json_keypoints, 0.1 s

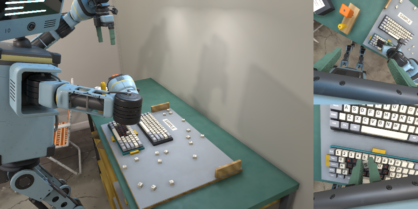R 388 -245 950, 16 1 -99, 10 -99 0, 14. L 426 -70 1316, 0 0 -100, 0 -100 0, 110. Base. Camera -163 -1145 1516, 58 70 -43, 75 -66 -5
{"right": {"points": [369.4, -246.6, 1068.0, 386.6, -228.3, 949.5, 390.1, -261.8, 949.6]}, "left": {"points": [426.5, -69.9, 1435.6, 426.7, -135.1, 1315.7, 426.3, -5.1, 1315.5]}, "base": [0.0, 0.0, 0.000]}

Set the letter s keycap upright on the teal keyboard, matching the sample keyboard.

{"right": {"points": [357.1, -204.5, 1054.3, 379.2, -193.4, 935.9, 374.0, -221.9, 935.8]}, "left": {"points": [426.3, -69.7, 1435.9, 426.5, -135.0, 1316.1, 426.1, -5.0, 1315.8]}}
